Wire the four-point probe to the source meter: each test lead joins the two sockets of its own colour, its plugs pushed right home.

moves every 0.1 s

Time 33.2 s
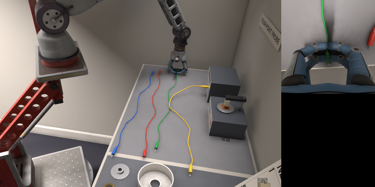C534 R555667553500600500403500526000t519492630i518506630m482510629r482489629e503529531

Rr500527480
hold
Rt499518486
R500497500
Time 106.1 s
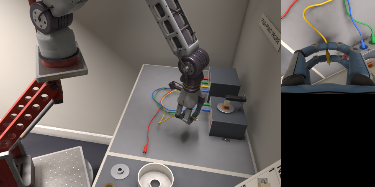C534 R548644424507599510564488576000t518493630i518505630m482510629r482490629e489510449

R503504529504481498500
R504504529504481498500
R504504529504482498500
R506506528504483498500
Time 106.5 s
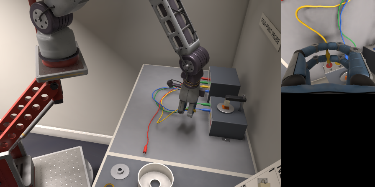C534 R549646439506598518538481591000t518493630i518505630m482510629r482490629e492510453

R509512522505485498500
R513517515506488498500
R515519506505494499500
R513518500503498499500
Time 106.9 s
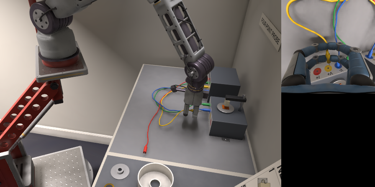C534 R555653444505597525524474594000t518493630i518505630m482510629r482490629e497518454

R509514498
R506509498501501500500
R504505499
hold
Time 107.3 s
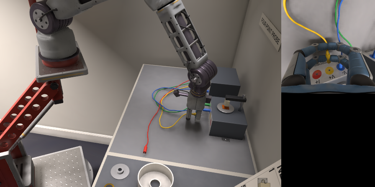C534 R557656443505596526525473593000t518493630i518505630m482510629r482490629e499523452

R501501500500500499500
hold
hold
hold
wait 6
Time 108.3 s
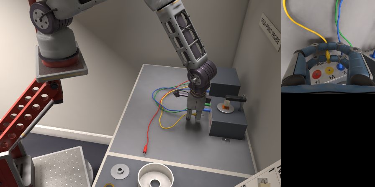C534 R557656444506596526524473593000t518493630i518505630m482510629r482490629e499523452

R506500498500502502500
R511500497500503502500
R512500498
R509499498500501501500
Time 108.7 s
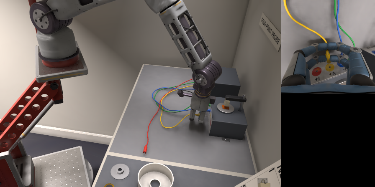C534 R561656443505596526527473592000t518493631i518505630m482510629r482490629e500526452

R508500499
R508501499
R508500499
R508499498
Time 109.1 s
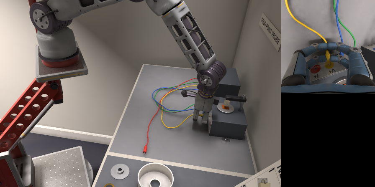C534 R564656442504596526528474592000t518493631i518505630m482510629r482490629e501528453

R509499498500500499500
R509500498
R509499497
R509499498
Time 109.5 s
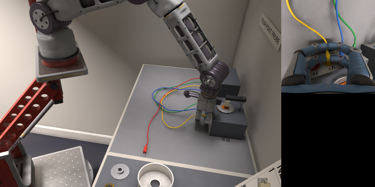C534 R567656442504596527528473592000t518493631i518505630m482510629r482489629e502530452

R507499498m500473481
hold
hold
R502499499
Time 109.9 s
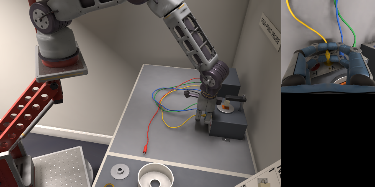C534 R567656442504596527528473592000t518493631i518505630m482510629r482489629e502530453

R499499499
R498499500m500473480
R499500500t501519484
hold
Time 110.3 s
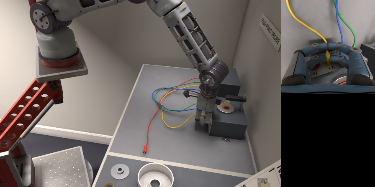C534 R566656442505596526528473592000t518493631i518505630m482510629r482489629e502529453

Rr500528479
hold
R502500499
R504500499
R504500499
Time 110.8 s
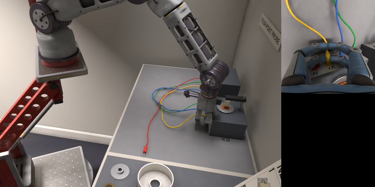C534 R567656442504596527528473592000t519493631i518505630m482510629r482489629e502530453

hold
R504500498
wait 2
R503500499t500513489i500479483m500479486r500521486
R501500499t500499496i500497495m500495496r500506496
Rt500488500i500513500m500508501r500492501
Rt500487500i500516500m500511501r500490501
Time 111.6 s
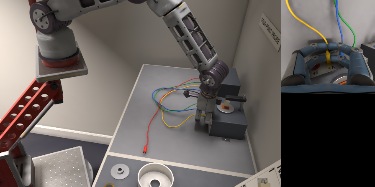C534 R566656442505596526528473592000t519491630i518506630m482511629r482489630e502530452

R501500500t500488502i500517502m500511502r500489502
Rt500495501i500508501m500509501r500494501
Rt500499500r500498500
R500499500t500501500i500499500
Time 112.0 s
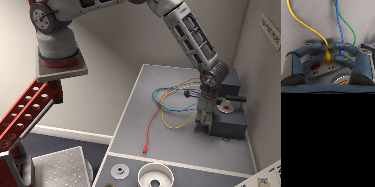C534 R567656441505596526528473592027t519478631i518521630m482523631r482479631e502530452

R497489497r500501500
R493477494499501500500
R486472491497506501500m500498500
R479474490495511501500m500496500
